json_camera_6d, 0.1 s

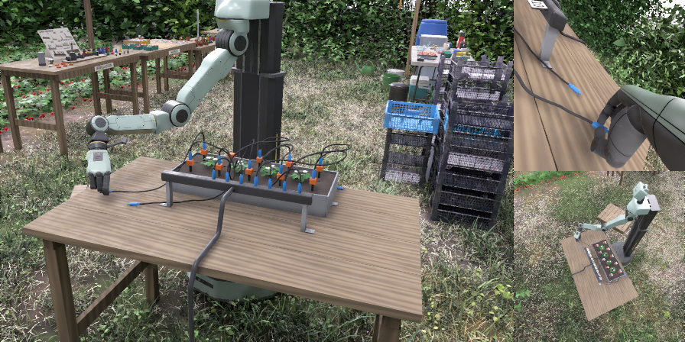R -558 86 1661, -1 95 31, 24 30 -92, 0, tips 22 43 127, 25 66 131, 8 54 77, -13 51 68. Base. Camera 1507, 3 -93 -38
{"arm": {"position": [-0.558, 0.086, 1.661], "rotation": [0.970, -0.065, 0.235, 0.244, 0.304, -0.921], "gripper": 0.000, "thumb": [0.022, 0.043, 0.127], "index": [0.025, 0.066, 0.131], "middle": [0.008, 0.054, 0.077], "ring": [-0.013, 0.051, 0.068]}, "base": [0.000, 0.000, 0.000]}

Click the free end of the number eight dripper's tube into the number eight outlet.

{"arm": {"position": [-0.535, 0.063, 1.651], "rotation": [0.953, -0.104, 0.283, 0.301, 0.236, -0.924], "gripper": 0.000, "thumb": [0.026, 0.066, 0.115], "index": [0.030, 0.044, 0.115], "middle": [0.008, 0.054, 0.077], "ring": [-0.013, 0.052, 0.069]}, "base": [0.000, 0.000, 0.000]}
